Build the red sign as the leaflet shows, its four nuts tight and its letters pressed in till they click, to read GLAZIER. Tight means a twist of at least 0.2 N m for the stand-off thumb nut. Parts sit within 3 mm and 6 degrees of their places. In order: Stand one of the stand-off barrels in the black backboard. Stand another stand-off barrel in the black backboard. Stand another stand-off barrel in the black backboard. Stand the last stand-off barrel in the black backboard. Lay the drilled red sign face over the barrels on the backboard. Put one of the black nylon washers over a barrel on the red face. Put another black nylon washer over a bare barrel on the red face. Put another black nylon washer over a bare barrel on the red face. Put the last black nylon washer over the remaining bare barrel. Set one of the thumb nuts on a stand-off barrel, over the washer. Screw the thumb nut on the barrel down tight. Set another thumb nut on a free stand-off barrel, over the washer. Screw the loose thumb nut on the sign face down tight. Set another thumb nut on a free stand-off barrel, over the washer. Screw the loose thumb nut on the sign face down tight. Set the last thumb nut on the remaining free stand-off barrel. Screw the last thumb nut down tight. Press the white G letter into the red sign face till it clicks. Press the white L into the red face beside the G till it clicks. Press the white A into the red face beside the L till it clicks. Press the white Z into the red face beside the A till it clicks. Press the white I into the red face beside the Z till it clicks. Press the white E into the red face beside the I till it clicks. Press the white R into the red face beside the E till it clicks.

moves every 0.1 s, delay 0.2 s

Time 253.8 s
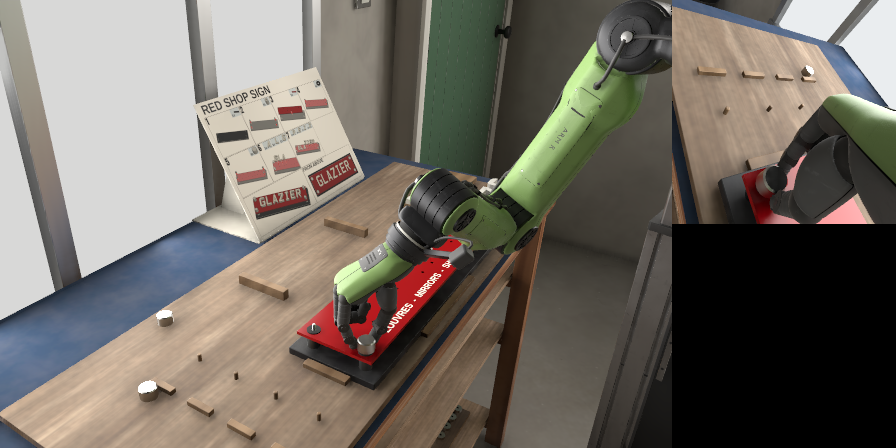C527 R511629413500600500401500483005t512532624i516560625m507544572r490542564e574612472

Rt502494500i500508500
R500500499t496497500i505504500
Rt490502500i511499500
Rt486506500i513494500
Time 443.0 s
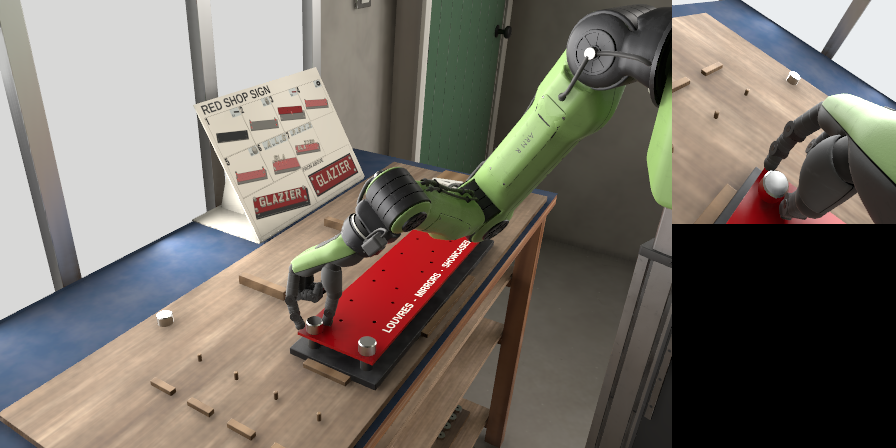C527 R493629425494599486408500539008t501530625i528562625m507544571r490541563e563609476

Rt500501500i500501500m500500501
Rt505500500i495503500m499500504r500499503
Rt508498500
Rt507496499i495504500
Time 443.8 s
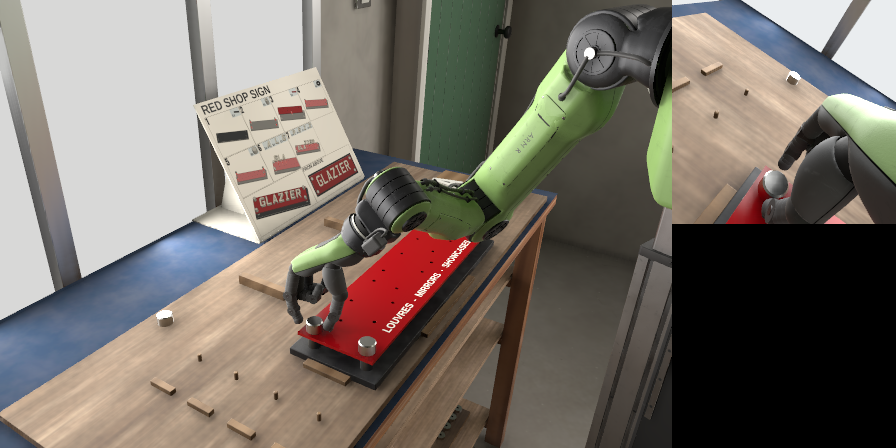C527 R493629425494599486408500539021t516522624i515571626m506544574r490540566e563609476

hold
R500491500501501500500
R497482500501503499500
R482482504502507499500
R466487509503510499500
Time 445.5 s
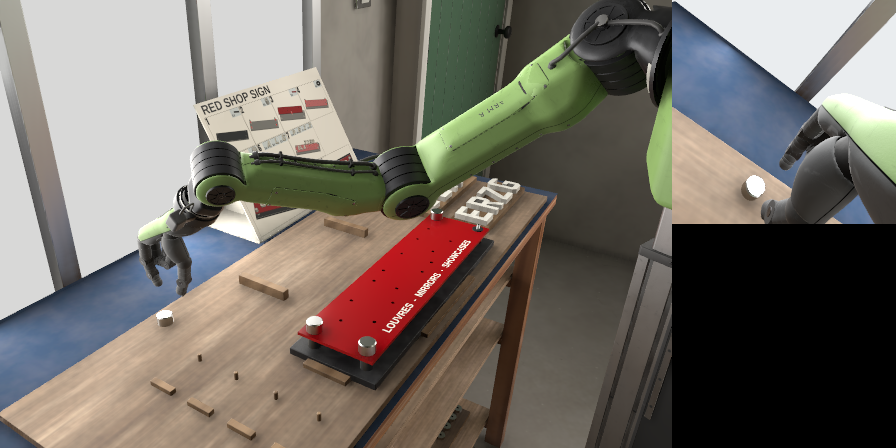C527 R435627441501600499412501547020t515522624i515571626m506544575r490540566e526587455

R501500501500499501500
hold
R500503500
R500514500500499500500
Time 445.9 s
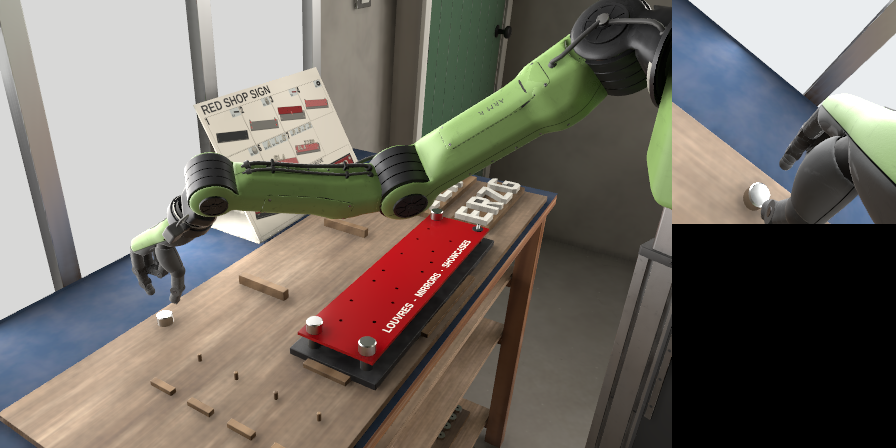C527 R434628441500600500411500545020t515522624i515571626m506544575r490540566e526588455

R501524499500497500500
R501524500500497500500
R501519500500497500500
R500510499
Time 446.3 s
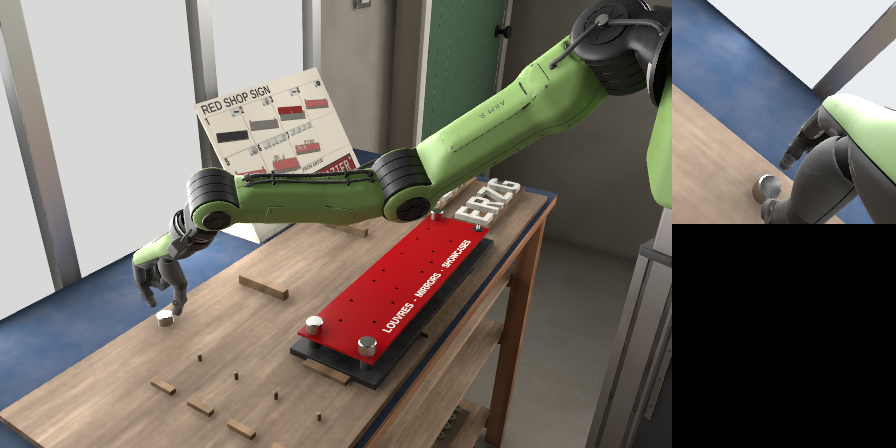C527 R434635441500600500410500543020t515522624i515571626m506544575r490540566e527589454

R500503499
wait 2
R500501500t499504500i500495500
hold
R500501500500500500500t500504500i500494500
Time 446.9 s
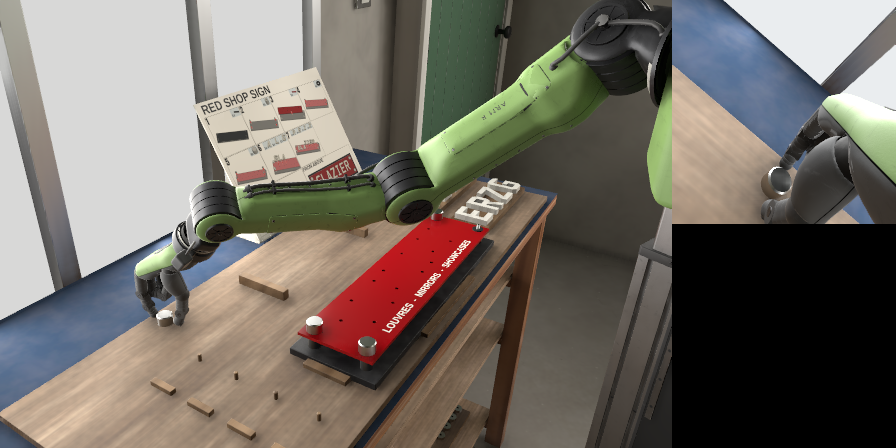C527 R434639441500600500409500541020t515522624i515571625m506544575r490540566e528590454

Rt500503501i500493500
Rt500503501i500493500
Rt500504500i501493499
Rt500506499i501492499
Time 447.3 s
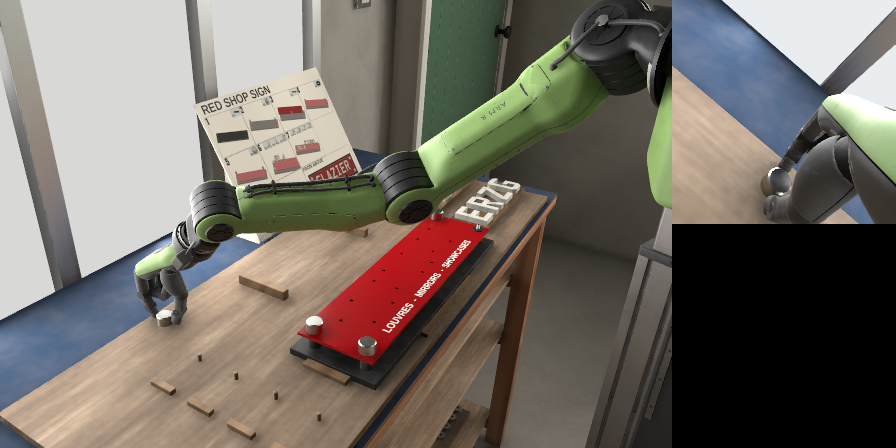C527 R434639441500600500409500541013t515527625i515565626m506544574r490540566e528590454

Rt500505499i501494499
Rt501509498i502489497m500500498r500500498
Rt501514496i502485495m500500497r500500497
Ri502485495m500500497
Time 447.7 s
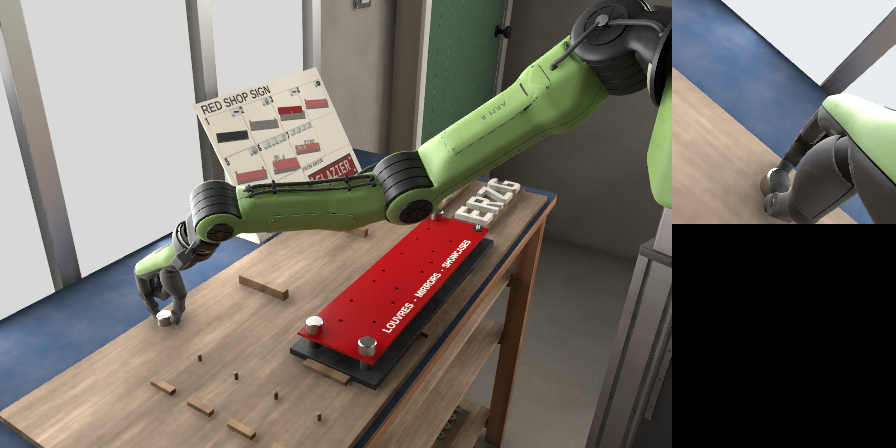C527 R434639441500600500409500541010t515529625i515563626m506544574r490540566e528590454

Rt501515496i502485495m500500497r500500497
Rm500500497r500500497
Rm500500497
Rm500500497r500501497
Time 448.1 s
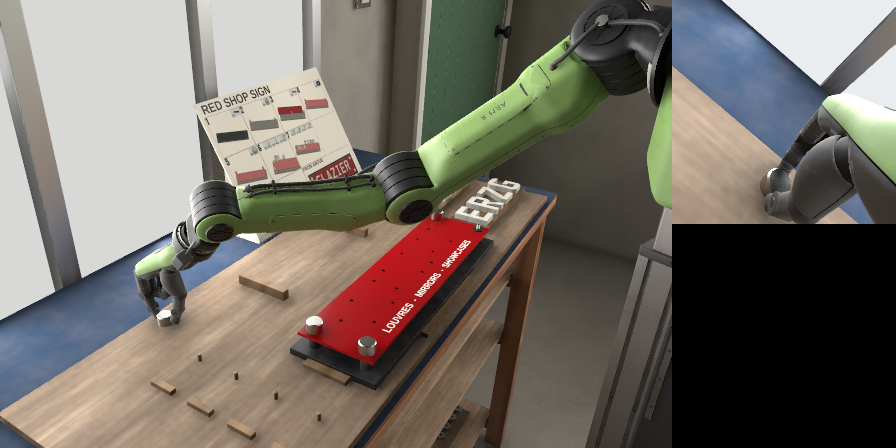C527 R434639441500600500409500541009t515529625i515562626m506544571r490541562e528590454

R501492499500501500500
R501474499500503500500m500500497r500501497
R504461495500504500500
R512459487m500500497r500501498
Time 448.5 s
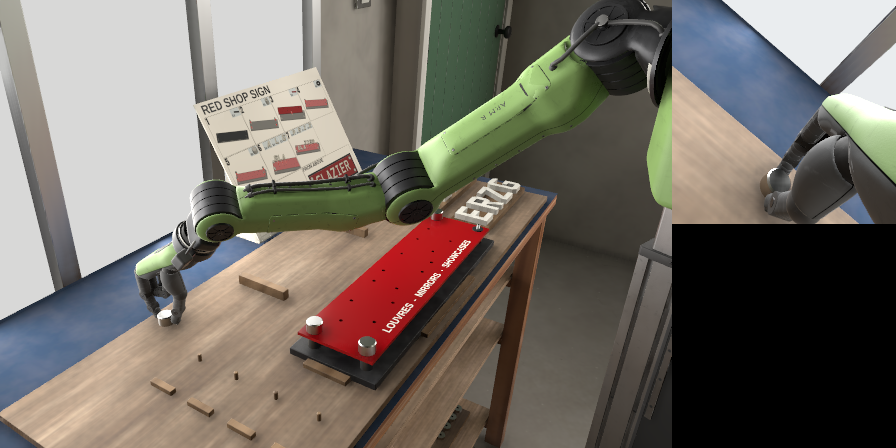C527 R434638441500600500409500541009t515529625i515562626m506544568r490541559e528590454

R522469477500498500500
R530485468500492500500t502515496m500500497r500501499
R535497462500488499500
R537501460500486499500
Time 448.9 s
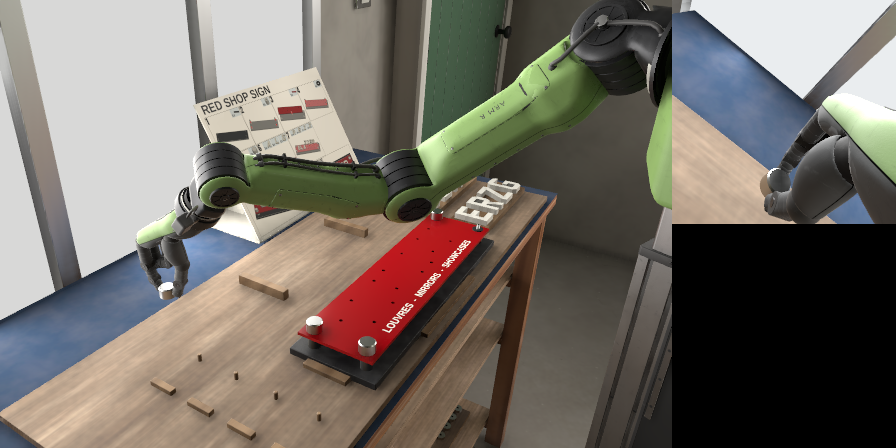C527 R439622436499600500410499543009t515529625i515562626m506545565r490542556e528590455

R537501460500484499500
R537501460500483499500
R528501469500486499500
R513501484
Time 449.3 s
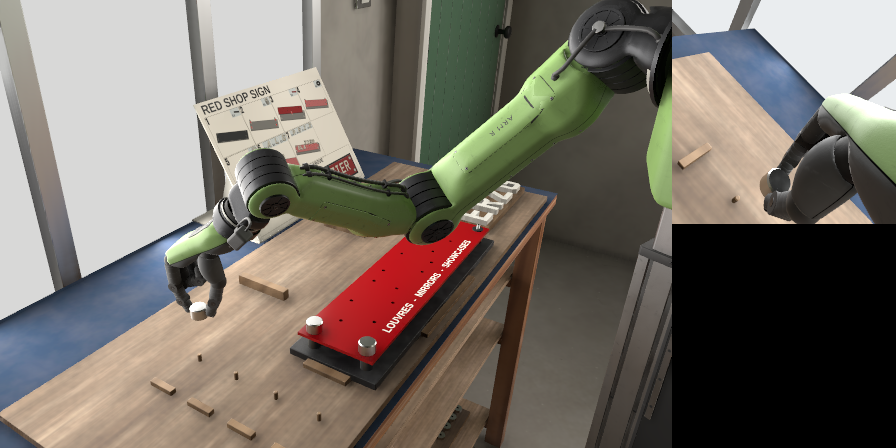C527 R455621419499600500403499524009t515529625i515562626m506545563r490543556e537599453

hold
R500501498
hold
B498500499
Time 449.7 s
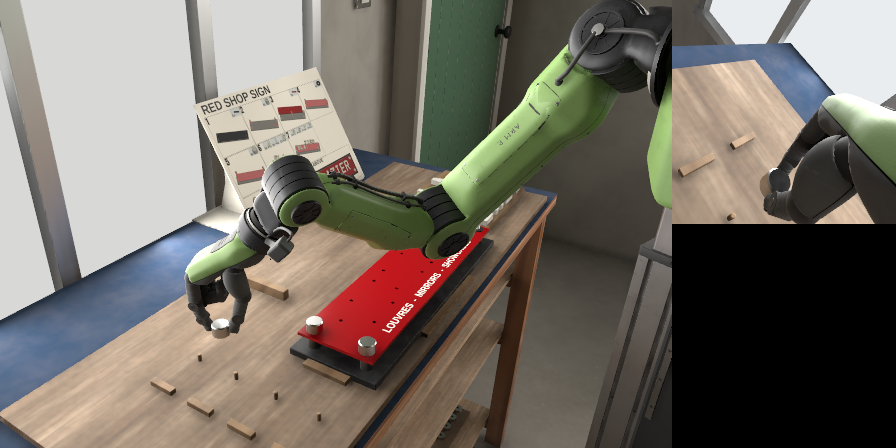C527 R462621411500600500401500512009t515529625i515562626m506545563r490543556e540602450

B493500498
B485500497
R501499501 B476500496
B468500494
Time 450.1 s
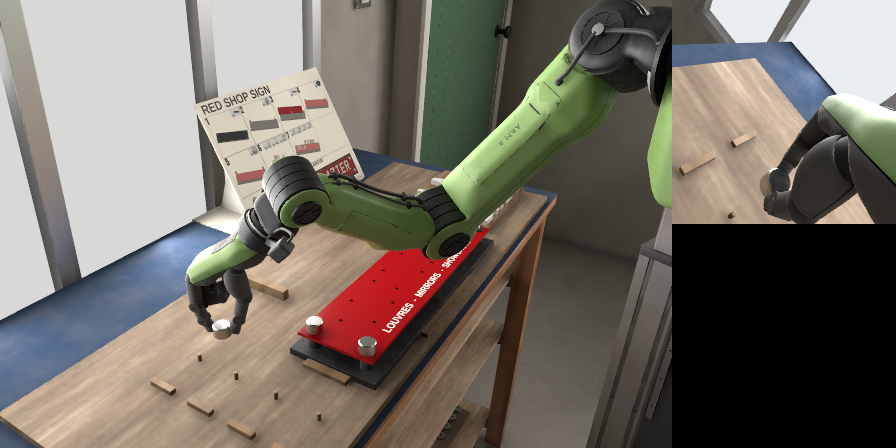C527 R463622412500600500401500512009t515529625i515562626m506545563r490543556e542602451

B461500492
B455501491
B449501491
B444501493
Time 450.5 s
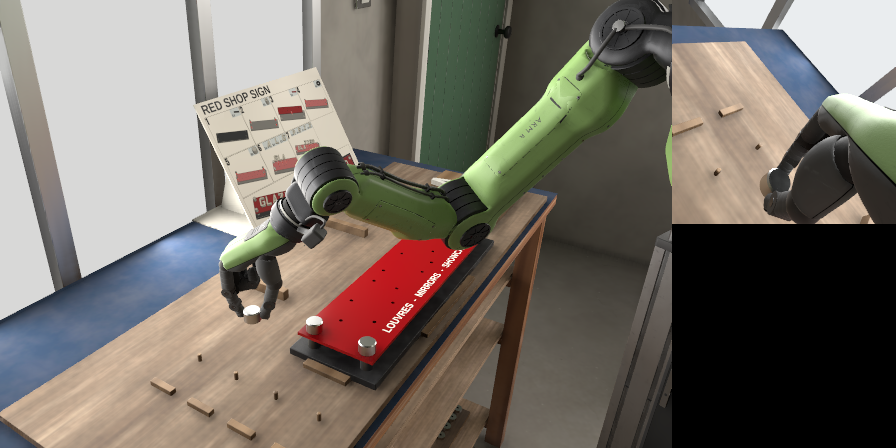C527 R476622424500600500401500514009t515529625i515562626m506545563r490543556e557602464

B439500492
B436501491
B433501489
B431501490
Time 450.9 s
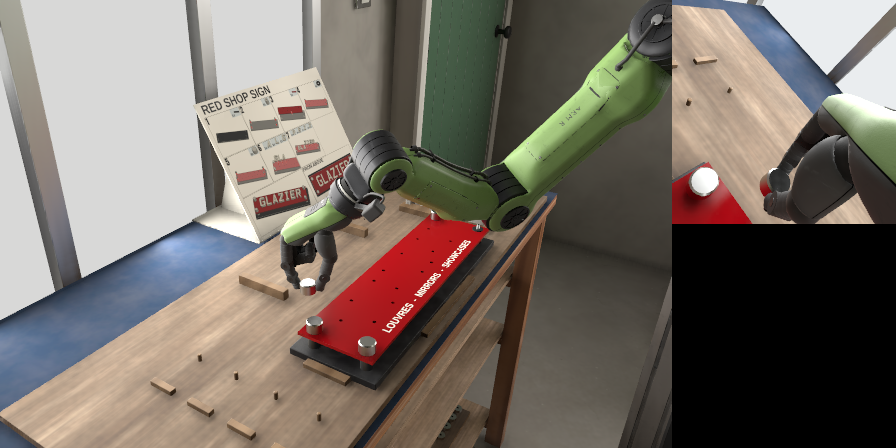C527 R497622443500600500401500516009t515529625i515562626m506545563r490543556e580602481

B430501491
B431501490
B432501491
B434500491
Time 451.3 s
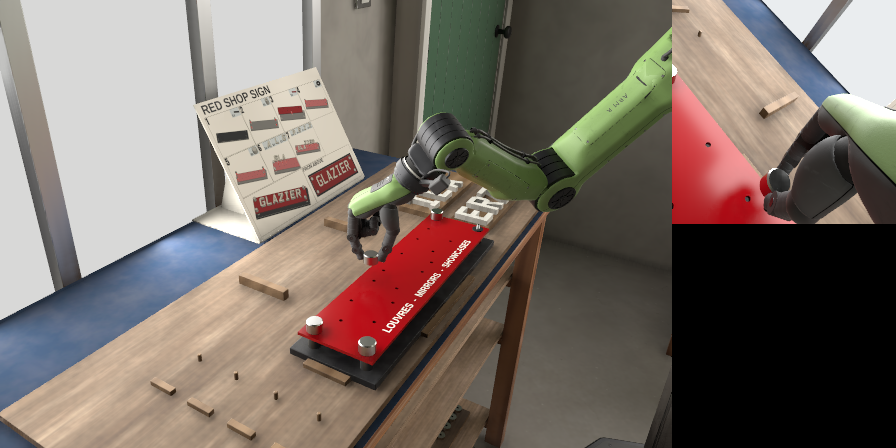C527 R522621466500600500402500520009t515529625i515562626m506545563r490543556e607602501

B437500491
B441501490
B446501491
B451500494
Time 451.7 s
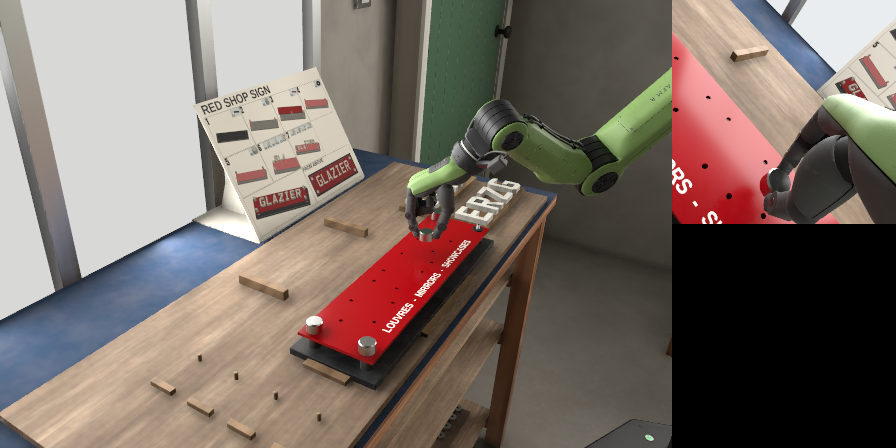C527 R544621483500600500402500522009t515529625i515562626m506545563r490543556e626602513

B458500495
B465500494
B472500495
B479500497
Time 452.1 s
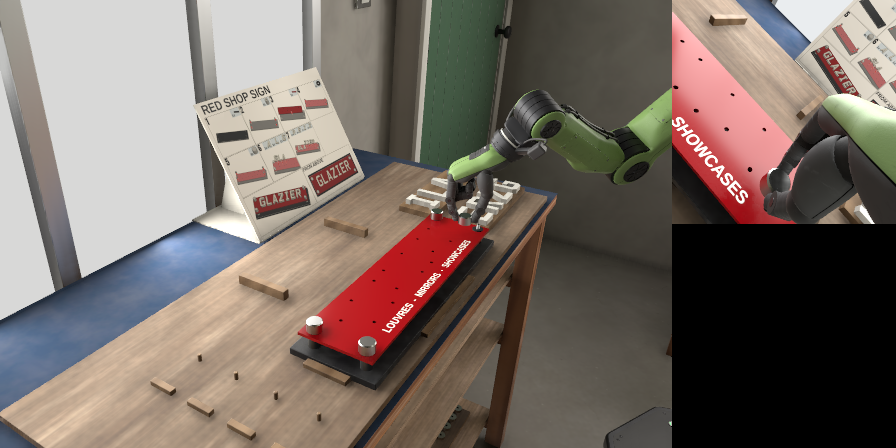C527 R564621498500600500403500524009t515529625i515562626m506545563r490543556e646602526

B488500498
hold
hold
hold
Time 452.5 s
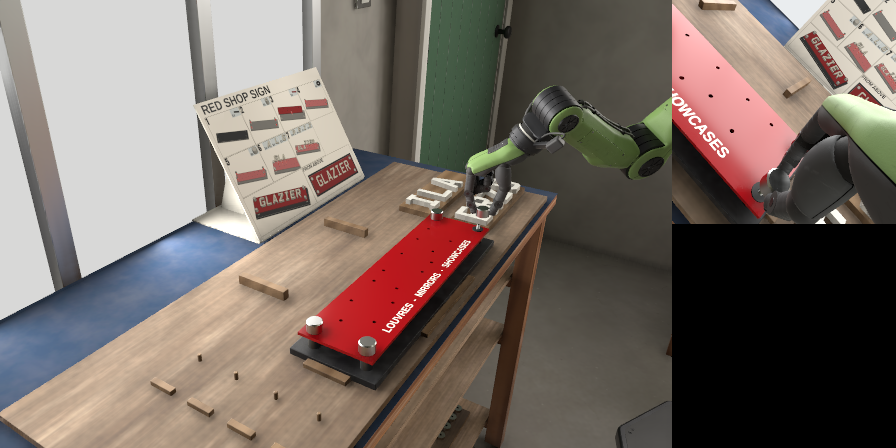C527 R573621505500600500403500525009t515529625i515562626m506545563r490543556e655602532

hold
hold
hold
R499502500
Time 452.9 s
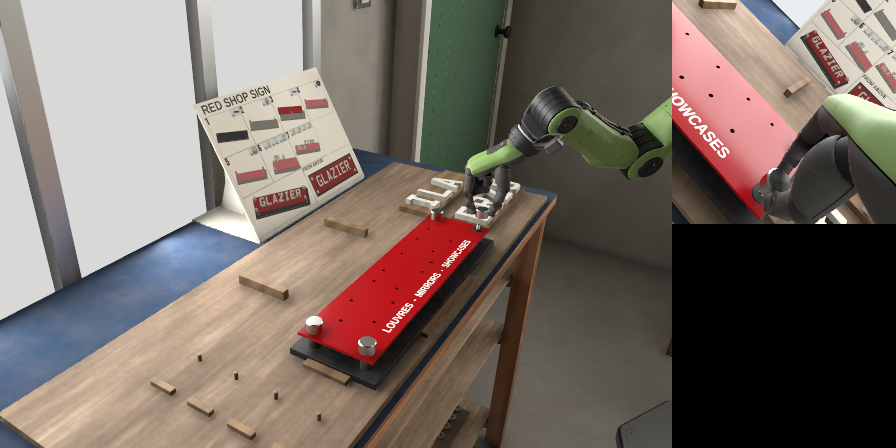C527 R572621504500600500403500525009t515529625i515562626m506545563r490543556e655602532

R498505500
R498505501
R499505501
R499505501
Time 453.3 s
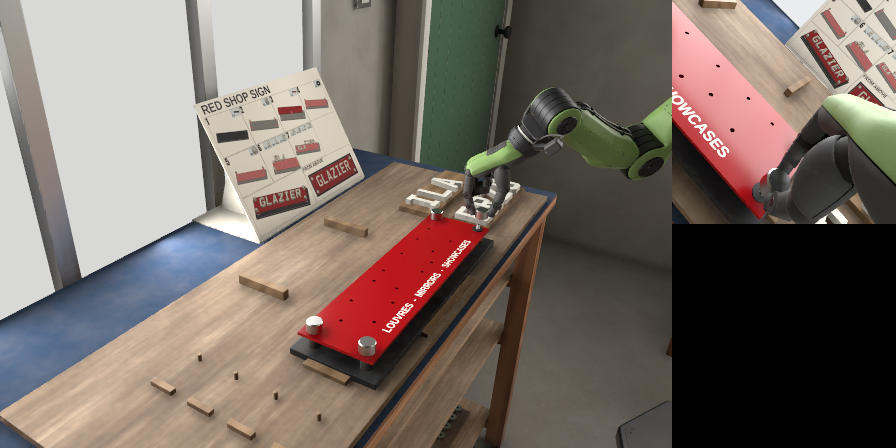C527 R571623504500600500403500525009t515529625i515562626m506545563r490543556e655603532

R499505501
R499505500
R499505500
R500505500500499500500
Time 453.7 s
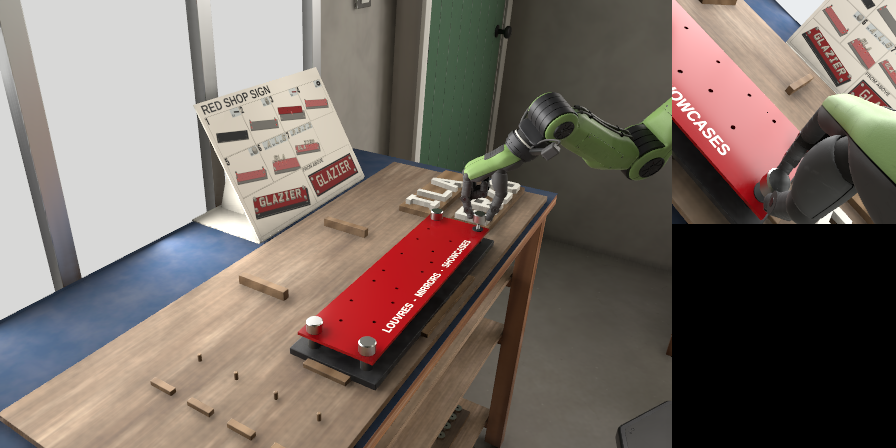C527 R571625505500600500403500525009t515529625i515562626m506545563r490543556e656603532

R500505500
R500505500
R500505500
R500505500
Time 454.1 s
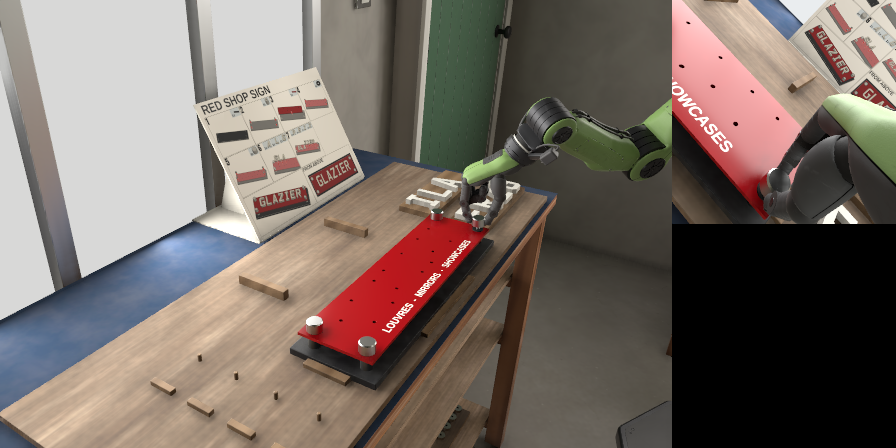C527 R571627505500600500403500524009t515529625i515562626m506545563r490543556e656603532

R499499500
hold
hold
hold
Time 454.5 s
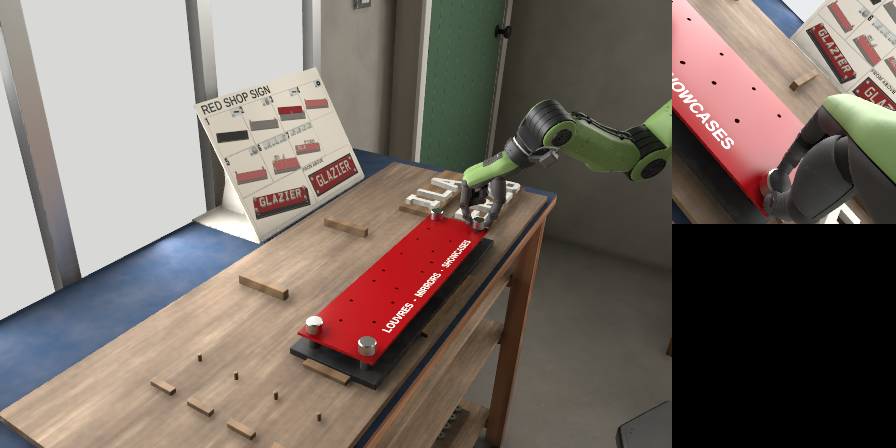C527 R571628505501600500403501525010t515528625i515561626m506545563r490543556e657603532

hold
hold
hold
R500489500500501500500
